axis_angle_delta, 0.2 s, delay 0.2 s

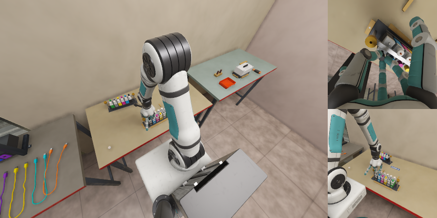R 440 7 117, 0 0 -100, -32 -95 0, 10, tips 0 -13 147, 88 -28 146, 7 10 147, -7 11 147, -100 -33 140. Base. Camera 3 148 861, 49 -31 -82, -53 -85 0

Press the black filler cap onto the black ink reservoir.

position: 0.2 0.0 -1.4; rotation: -0.01 -1.00 0.06 0.1; gripper: 0.0; thumb: 0.0 1.2 -0.6; index: 0.0 0.0 0.0; middle: -0.7 -1.0 -0.7; ring: 0.7 -0.9 -0.6; little: -0.1 0.0 0.0
base: 0.0 0.0 0.0
